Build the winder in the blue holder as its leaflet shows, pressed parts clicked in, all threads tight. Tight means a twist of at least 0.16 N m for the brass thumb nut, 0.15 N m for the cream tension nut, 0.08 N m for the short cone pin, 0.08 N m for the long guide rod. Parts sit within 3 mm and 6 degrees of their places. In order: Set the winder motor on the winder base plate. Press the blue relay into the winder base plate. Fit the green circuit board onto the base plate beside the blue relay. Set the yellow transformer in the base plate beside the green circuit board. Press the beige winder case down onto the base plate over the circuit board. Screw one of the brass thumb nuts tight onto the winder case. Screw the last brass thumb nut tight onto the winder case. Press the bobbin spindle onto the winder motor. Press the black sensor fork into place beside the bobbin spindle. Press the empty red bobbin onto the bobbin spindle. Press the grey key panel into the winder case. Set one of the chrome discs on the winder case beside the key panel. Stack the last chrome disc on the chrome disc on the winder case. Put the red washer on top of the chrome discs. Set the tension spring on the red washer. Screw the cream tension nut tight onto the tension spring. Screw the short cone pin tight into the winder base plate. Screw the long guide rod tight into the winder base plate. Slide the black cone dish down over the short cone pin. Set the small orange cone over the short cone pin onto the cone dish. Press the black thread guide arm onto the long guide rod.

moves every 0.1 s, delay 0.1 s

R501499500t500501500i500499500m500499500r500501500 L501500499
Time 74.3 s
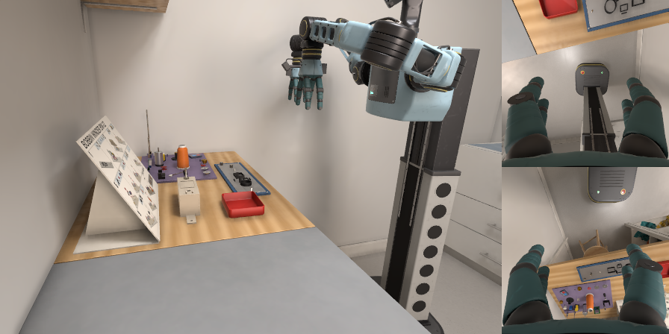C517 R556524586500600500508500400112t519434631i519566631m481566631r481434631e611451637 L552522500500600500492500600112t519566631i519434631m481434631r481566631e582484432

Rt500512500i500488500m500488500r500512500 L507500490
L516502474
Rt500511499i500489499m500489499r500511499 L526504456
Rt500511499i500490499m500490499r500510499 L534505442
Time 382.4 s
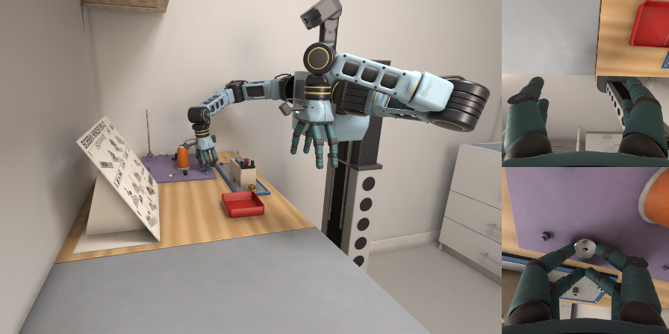C517 R463594563514599510444500583024t518480631i519521631m481507627r481492627e490521623 L543547429500600500469500595112t519566631i519434631m481434631r481566631e615514413

Rt500508498m500502501r500498501
R501498500i500488497m500502501r500497501
R501489500500499500500t500506498i500490497m500504501r500496501
R503478499500496500500i500491497m500504501r500496501
R511464497500490500500t500505499i500491498m500504501
R522455493500483500500t500506498i500490497m500501500r500499500
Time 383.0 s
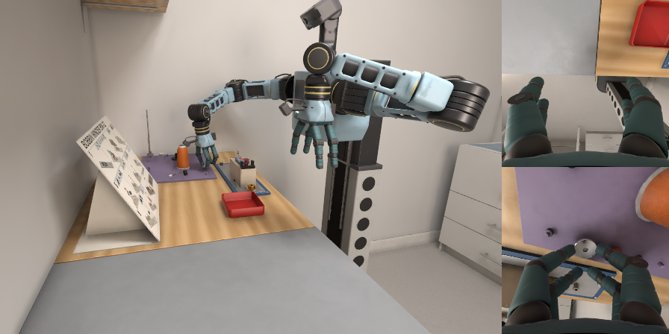C517 R463590562514599510442500581025t518480631i519521631m481511628r481488628e490520623 L543547429500600500469500595112t519566631i519434631m481434631r481566631e615514413

R538449487500473500500t500508498i500486496m500497499r500503499
R550447483500465500500t500509497i500485495m500495498r500505498
R558451481501462499500t500510497i500484494m500495498r500505498e495480491
R559458481501463499500t500509497i500485495m500497499r500503499
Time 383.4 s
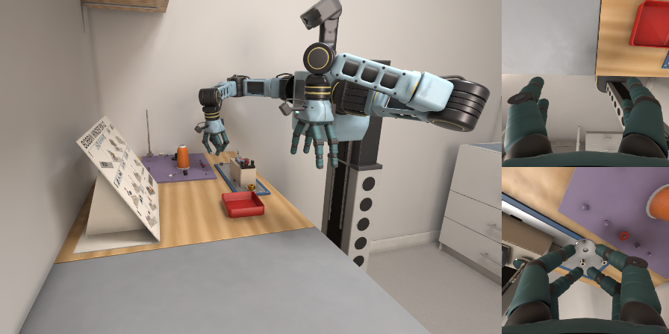C517 R475574558509599513420500560024t518480631i519521631m481509627r481490627e491515624 L543547429500600500469500595112t519566631i519434631m481434631r481566631e615514413

R556470482501468499500t500508498i500486496m500500501r500500501
R550483484501474499500i500488496m500502501r500498501
R536498489500482499500t500507498m500503501r500497501
R523510493500489498500t500506498i500490497m500504501r500496501
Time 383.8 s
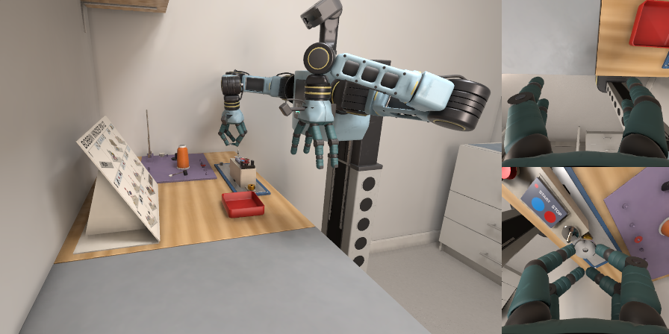C517 R492565551504599517404499529025t518480631i519521631m481508627r481491627e488510620 L543547429500600500469500595112t519566631i519434631m481434631r481566631e615514413

R511513497500494498500t500505499i500491498r500496502
R505509499500497499500i500491497m500503501r500497501
R502504501t500507498i500489496m500499500r500501500
R502501501i500488496
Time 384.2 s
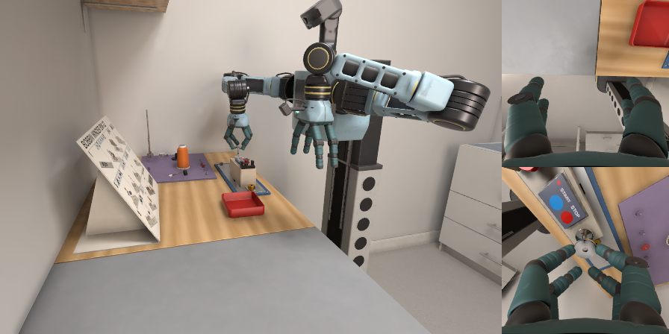C517 R495568550504598517402500522025t518479631i519521631m481512628r481487629e486511616 L543547429500600500469500595112t519566631i519434631m481434631r481566631e615514413

hold
Ri500489497
hold
Rt500506498i500490497m500502500r500499500
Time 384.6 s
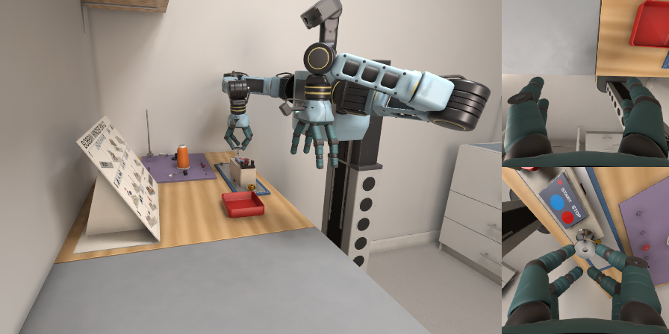C517 R496568550504598517402500521025t518480631i519521631m481510628r481489628e486511617 L543547429500600500469500595112t519566631i519434631m481434631r481566631e615514413

Ri500491497r500498500
Rt500505499m500502501r500498501
Rt500507499i500489497m500499500r500501500
Rt500509498i500486496m500496499r500504499
hold
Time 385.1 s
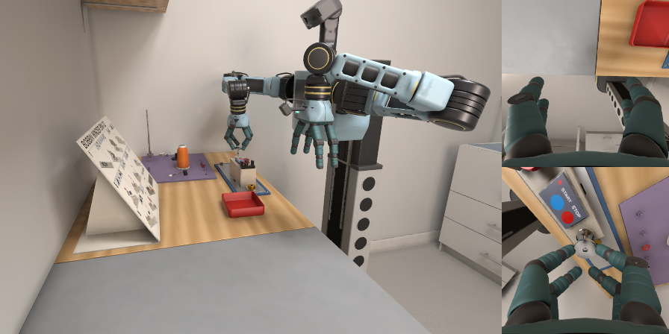C517 R496568550504598517402500522025t518479631i519521631m481512629r481487629e486511617 L543547429500600500469500595112t519566631i519434631m481434631r481566631e615514413

Rt500507498i500489497m500500499r500500499
R500500501t500504499i500492498m500505502r500495502
R500501501t500503499i500494498m500507502r500493502
R500502501t500502499i500495498m500507502r500493502
